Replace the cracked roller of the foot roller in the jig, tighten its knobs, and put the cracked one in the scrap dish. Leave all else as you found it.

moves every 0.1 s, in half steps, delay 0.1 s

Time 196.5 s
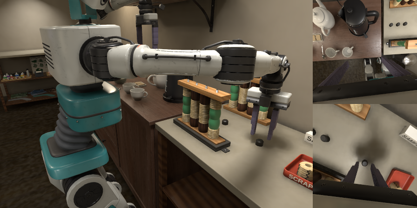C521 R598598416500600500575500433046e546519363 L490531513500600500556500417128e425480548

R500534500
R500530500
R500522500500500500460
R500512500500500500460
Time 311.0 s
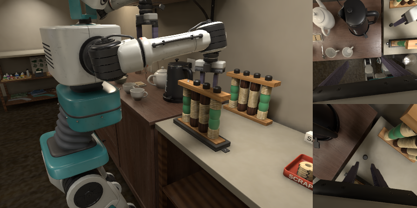C521 R562585484499600499589500454046e543508411 L490531513500600500556500417128e425479548

R507562510501458499500
R504540504
R501520501501498499500
hold
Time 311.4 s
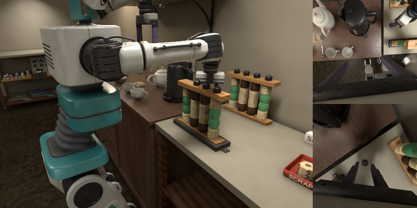C521 R564597486500600500598500478046e543517415 L490531513500600500556500417128e425480548

hold
R501500499
hold
hold
hold
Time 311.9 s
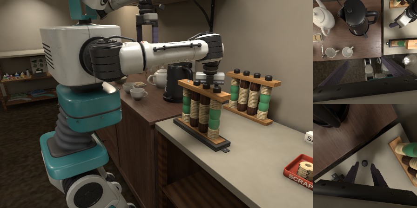C521 R564598486500600500597500478046e543517415 L490531513500600500556500417128e425480548

hold
R501508499
R503520500
R501530501
R499534501
R500530500
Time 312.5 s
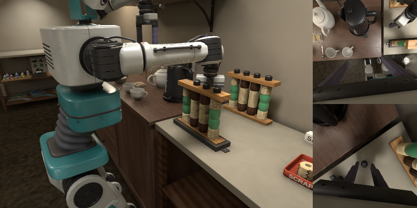C521 R564602486500600500597500478046e543519415 L490531513500600500556500417128e425480548

R500522500500500500460
R500512500500500500460
R500502500500500500460
R500500500500500500464
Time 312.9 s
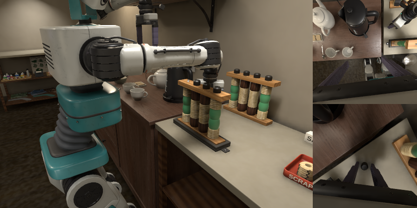C521 R564607486500600500597500478036e542522416 L490531513500600500556500417128e425480548

hold
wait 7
R499498501
hold
hold
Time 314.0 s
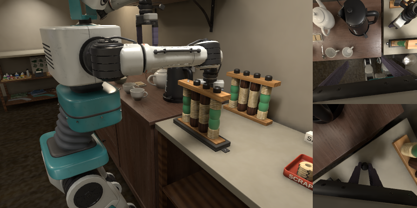C521 R564606486500600500597500478027e542522416 L490531513500600500556500417128e425480548

hold
R500490500
R500476500
R499452499
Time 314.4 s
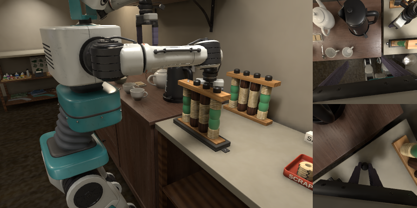C521 R564605486500600500597500478027e542522416 L490531513500600500556500417128e425480548

R496434496500496500500e504460487
R492426491500476500500e505454479
R487426487500450500500e505456479
R483426483499422501500
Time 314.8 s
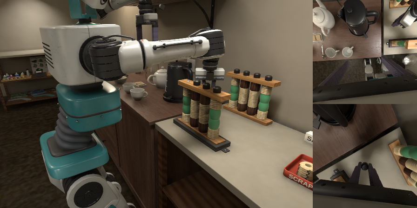C521 R562590485500600501600500491027e543514413 L490532513500600500556500417128e425479548

R482426481499400501500
R479428478500390500500
R478430477500388500500e503468475
R476430478499388501500e499464479
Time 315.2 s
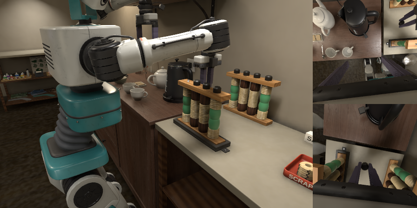C521 R558574480500600501578499562027e545507407 L490531513500600500556500417128e425480548

R476430478499388501500e499472479
R476430478500388500500e499476476
R475432477500388500500e498474477
R472438471500388500500
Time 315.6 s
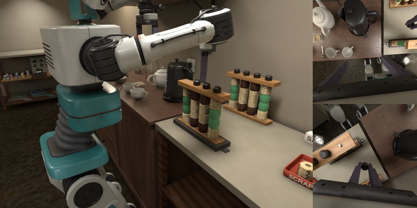C521 R553558475500600501504499600027e544500401 L490532513500600500556500417128e425480548

R465446467499388501500
R461458463499388501500
R457470458500392500500e503496463
R456484454500412500500e504498460
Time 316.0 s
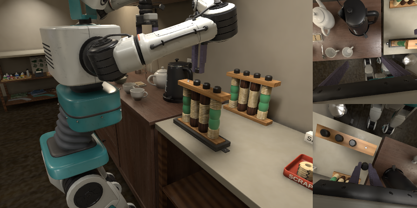C521 R545547468500600501428500569027e545498395 L490531513500600500556500417128e425480548

R454496453499438501500e504502460
R457508458499466501500
R467514468
R480520483
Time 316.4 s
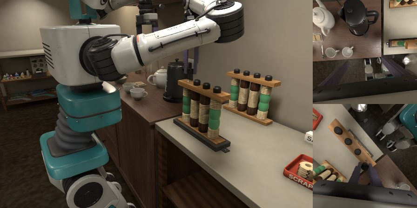C521 R536547458501600501406501535027e546498386 L490531513500600500556500417128e425479548

R493522496
R500514500
hold
R500500500
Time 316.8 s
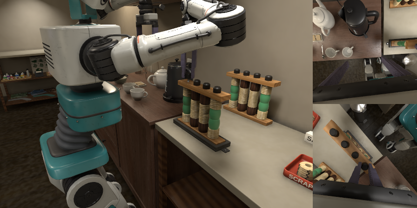C521 R534551457500600500406500535027e546500384 L490531513500600500556500417128e425480548

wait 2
R500506500
R500512500
R500516500
R500514500
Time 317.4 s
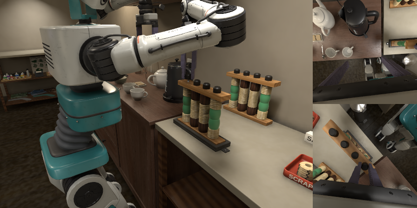C521 R534552457500600500407500536027e546500384 L490531513500600500556500417128e425480548

R500508500
hold
hold
R500502500500516500500
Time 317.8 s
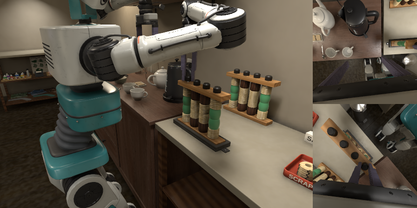C521 R534554457500600500407500536027e547501384 L490531513500600500556500417128e425479548

R500502500500538500500e497490497
R500502500500572500500
R500502500500602500500
R500502500500614500500e496484499
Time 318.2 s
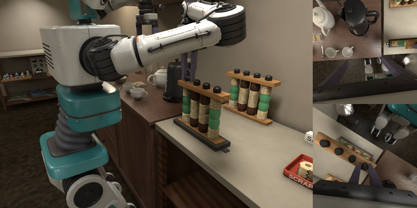C521 R534554457500600500428500570027e546500384 L490531513500600500556500417128e425480548

R500502500500616500500
R500502500500616500500e494482497
R500502500500616500500
R499502499500616500500
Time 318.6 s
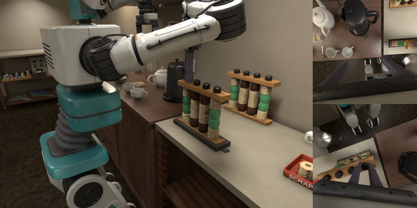C521 R534554457500600500508500600027e545496383 L490531513500600500556500417128e425480548

R499502499500614500500e493480496
R500502497500614500500
R500502497500616500500
R500502497500616500500e493482496
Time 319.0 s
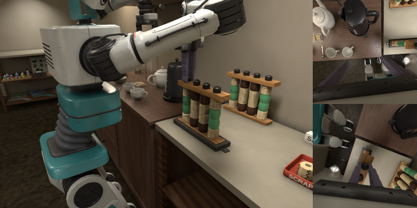C521 R534554457500600500582500558027e544492382 L490531513500600500556500417128e425480548

R500502497500616500500
R500502497500616500500e492480497
R500502497500616500500
R500502497500614500500e490478498
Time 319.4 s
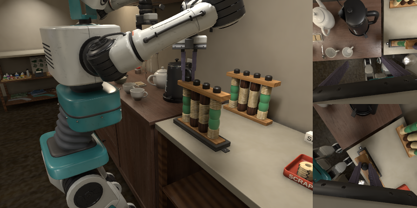C521 R534554457500600500596500473027e542488382 L490531513500600500556500417128e425480548

R499502499500614500500
R499502499500616500500e489476500
R499502499500616500500
R499502499499616501500e487476501
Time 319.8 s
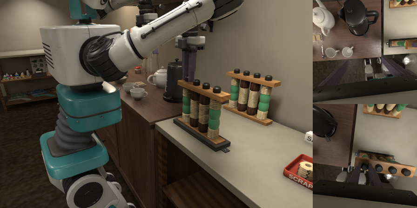C521 R534554457500600500541500409027e540484382 L490531513500600500556500417128e425479548

R499502499499616501500
R499502499500614500500e483474503
R497502500500614500500
R497502500499616501500
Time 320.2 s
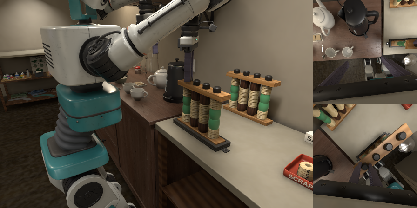C521 R534554457500600500456500410027e537478382 L490532513500600500556500417128e425480548

R497502500500608500510e481472507
R497500500500566500500
R497500500500514500500
R501498501500454500500
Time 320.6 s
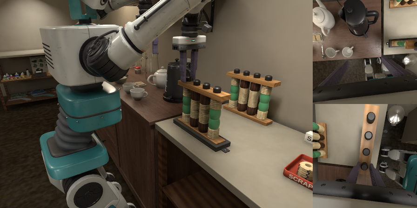C521 R534554457500600500412500453037e534473382 L490531513500600500556500417128e425480548

R503498500500408500500e514520497
R501500499500388500500
R500500500500386500500
R500500500500386500500e514524500
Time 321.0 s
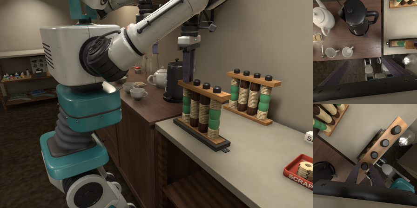C521 R534554456500600500462500408037e536477382 L490531513500600500556500417128e425480548

R500500500500384500500
R500500500500384500500
R500500500499386499500e511520503
R500500500499386499500
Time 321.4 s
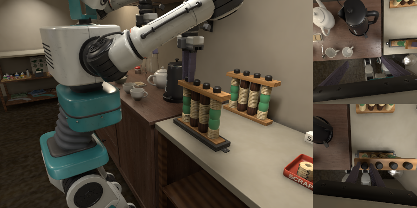C521 R534554457500600500546500411037e540483381 L490531513500600500556500417128e425480548

R499500501500384500500e510520502
R500502500500384500500
R500500500500386500500e507518502
R501500499500386500500
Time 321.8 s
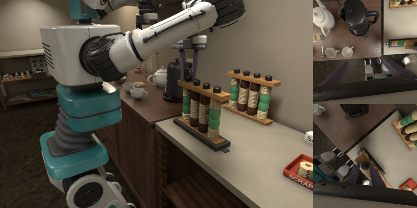C521 R534554457500600500598500479037e542488382 L490531513500600500556500417128e425480548

R500500500500386500500
R500500500500384500500e507516504
R500500500500384500500
R500500500500386500500
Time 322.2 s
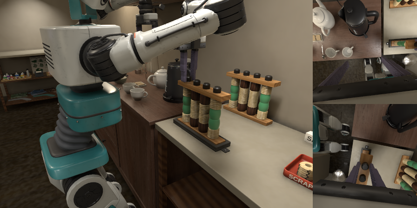C521 R534554457500600500578500562037e544492382 L490531513500600500556500417128e425480548

R500500500500386500500e506516503
R500500500500384500500
R499500501501384499500e503510503
R500502500501386499500
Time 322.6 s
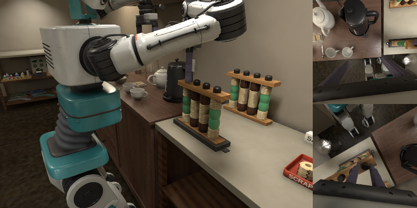C521 R534554457499600500502500600037e545496383 L490531513500600500556500417128e425480548

R500500500500386500500
R500500500500384500500e504516504
R500500500500392500463
R500500500500434500500
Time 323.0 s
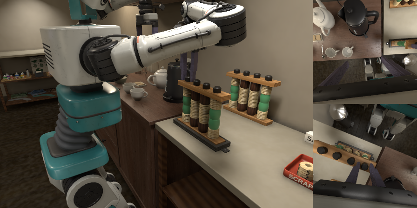C521 R534554457500600500425500566037e546500384 L490531513500600500556500417128e425480548

R500500500500478500500
hold
hold
hold
R500500500
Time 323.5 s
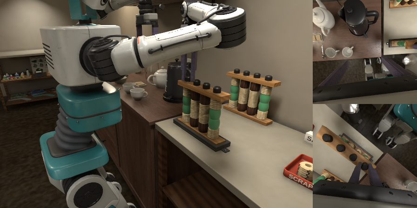C521 R534554457500600500414500551027e546501384 L490531513500600500556500417128e425480548

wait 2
R500500500500548500500
R500500500500598500500e496482496
R500500500500614500500
R500500500500614500500
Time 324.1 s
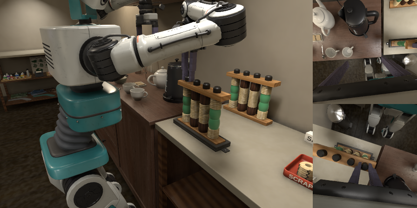C521 R534554457500600500446500584027e546499383 L490531513500600500556500417128e425480548

R500500500500616500500e494482497
R500500500500616500500
R501500499500614500500
R500500497500614500500e493480496
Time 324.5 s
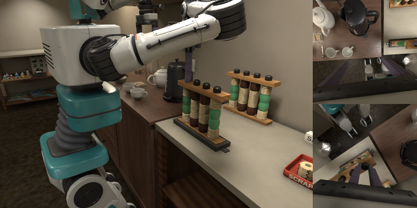C521 R534554457500600500530500595027e545496383 L490531513500600500556500417128e425480548

R500500497500616500500
R500500497500616500500
R500500497499616501500e493480498
R500500497499616501500
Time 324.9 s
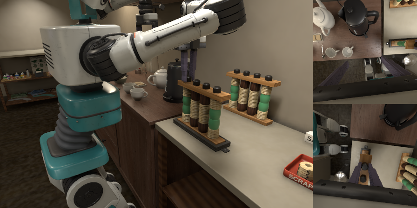C521 R534554457500600500593500537027e544492382 L490531513500600500556500417128e425480548

R500500497500614500500e490478498
R500500497500614500500
R499500496500616500500
R500500497499616501500e489476500
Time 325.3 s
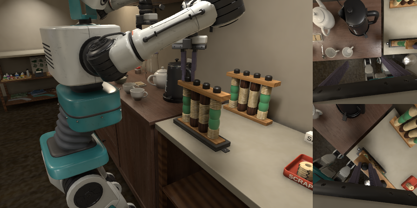C521 R534554457500600500588500453027e542488382 L490531513500600500556500417128e425480548

R499500499499614501500
R497500497500614500500
R497500497500616500500e487476498
R499500499500616500500
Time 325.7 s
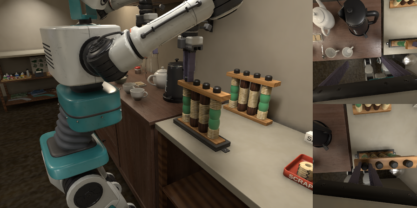C521 R534554457501600500520500402027e540483382 L490531513500600500556500417128e425480548

R499502499500614500500e484474501
R499500499500614500500
R497500500500616500500e482472504
R499500501500608500510
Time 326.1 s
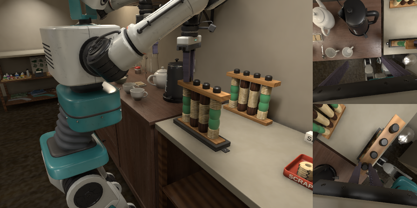C521 R534554457500600500437500422027e536477382 L490531513500600500556500417128e425480548

R499500501500566500500
R499500501500522500500
hold
hold
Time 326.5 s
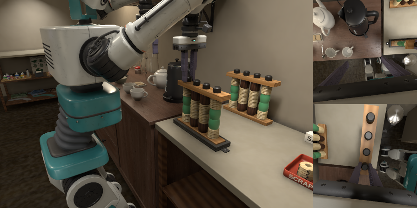C521 R534554457500600500411500454036e534474383 L490531513500600500556500417128e425480548

R500500500
R501500499500492500500
R500500500500452500500e506508497
R500500500500408500500
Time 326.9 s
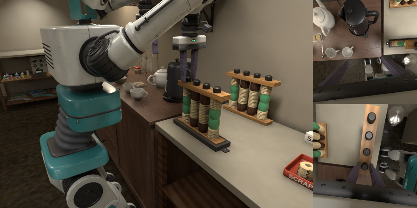C521 R534554457500600500415500447037e534474383 L490531513500600500556500417128e425480548

R500500500500388500500e517526497
R500500500500384500500
R500500500500384500500e516524499
R500502500500386500500
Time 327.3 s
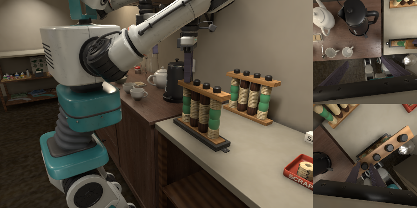C521 R534554457500600500483500402037e538479382 L490531513500600500556500417128e425480548

R500500500500386500500
R500500500500386500500e510520502
R500500500500384500500
R500500500500384500500
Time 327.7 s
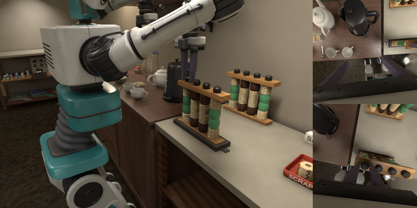C521 R534554457500600501564500424037e541485381 L490531513500600500556500417128e425479548

R501500499499386499500e508518503
R501500501499386499500
R499500501500384500500
R500502500500384500500e507518502
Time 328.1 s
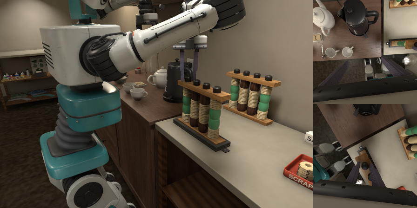C521 R534554457500600500600500501037e543489382 L490531513500600500556500417128e425479548

R501502499500386500500
R500500500500386500500e506516503
R500500500500386500500
R500500500500384500500e504514504
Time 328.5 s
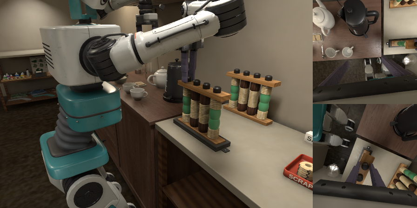C521 R534554457500600500563500577037e544494382 L490531513500600500556500417128e425480548

R500500500500384500500
R499500501500386500500
R500500500500386500500e504512501
R500500500500384500500
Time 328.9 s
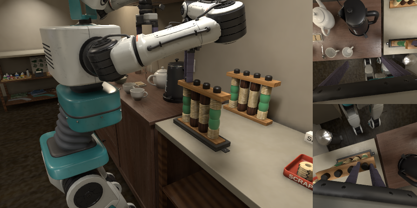C521 R534554457500600500481500598037e546498383 L490531513500600500556500417128e425480548

R500500500501384499500
R500500500500394500463e504514501
R500500500500434500500
hold
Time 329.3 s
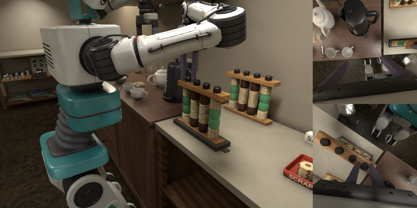C521 R534554457500600500416500554037e546501384 L490531513500600500556500417128e425479548

R500500500500496500500
hold
hold
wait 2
R500500500500550500500
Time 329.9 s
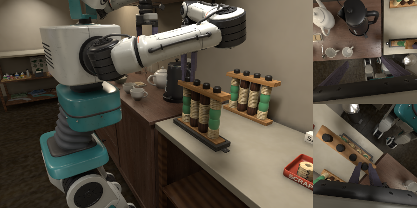C521 R534554457500600500414500550027e547501384 L490531513500600500556500417128e425479548

R500500500500598500500e496486496
R500500500500614500500
R500500500500614500500
R500500500500616500500e494480494
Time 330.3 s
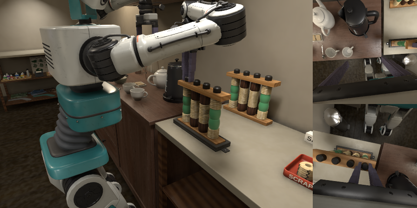C521 R534554457500600500456500590027e546499384 L490531513500600500556500417128e425480548

R501500499500616500500
R501500499500614500500
R501500499500614500500e493480496
R500500497500616500500
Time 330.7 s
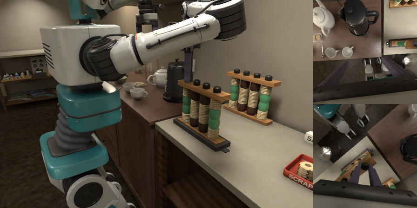C521 R534554457500600500540500591027e545495383 L490531513500600500556500417128e425480548

R500500497500616500500
R500500497500616500500e493482496
R500500497500616500500
R500500497500614500500
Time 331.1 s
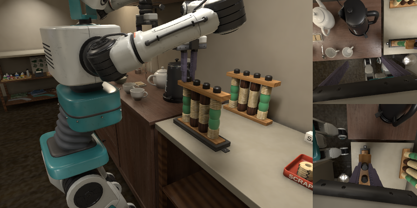C521 R534554457500600500596500527027e543491382 L490531513500600500556500417128e425480548

R500500497500614500500e490478498
R500500497500616500500
R500500497499616501500
R499500499499614501500e489476500
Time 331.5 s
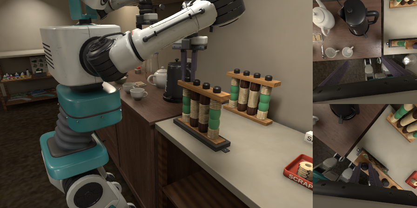C521 R534554457500600501582500443027e541487382 L490531513500600500556500417128e425480548

R497500497500614500500
R497500497500616500500
R499500499499616501500e486474503
R499500499499614501500
